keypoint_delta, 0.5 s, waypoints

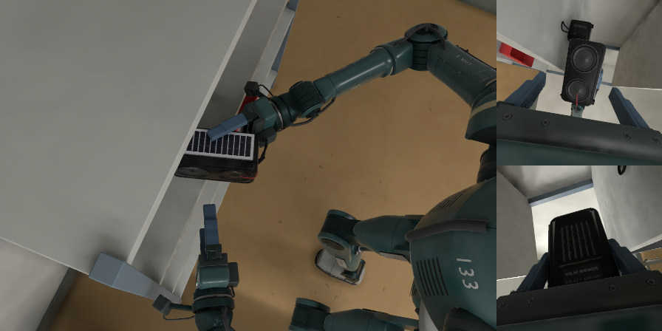R 9 807 313, -87 -1 -50, 1 100 -4, 88. L -1 797 155, -10 18 98, 6 -98 19, 101. Camera 1805, 9 94 32, 100 -9 0

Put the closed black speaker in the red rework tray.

R590468523507575458514543537 L536521440442500490454500489
